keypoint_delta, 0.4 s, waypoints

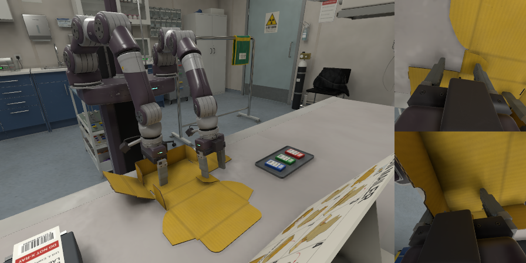R -155 412 599, 0 100 1, 62 1 -79, 91. L 47 401 607, 11 99 -12, -77 1 -63, 70. Base. Camera 428, -1 39 92, 100 3 0

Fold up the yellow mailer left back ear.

R500516500499498502494503509 L543470544496501505497501503
